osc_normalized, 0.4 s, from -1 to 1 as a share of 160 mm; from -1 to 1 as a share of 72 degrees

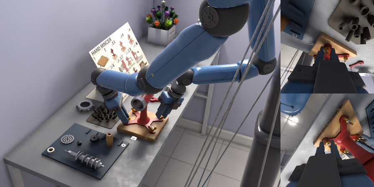R 328 -103 53, 37 10 -92, 58 75 31, 23. L 463 -10 52, -44 -12 -89, 37 -93 -6, 23. Base. Camera -40 945 901, 34 -76 -55, -91 -42 1

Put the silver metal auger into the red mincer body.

[0.001, 0.001, 0.190, 0.000, 0.000, 0.000, 0.51, 0.031, 0.057, 0.229, -0.016, -0.027, -0.007, -0.20, 0.000, 0.000, 0.000]
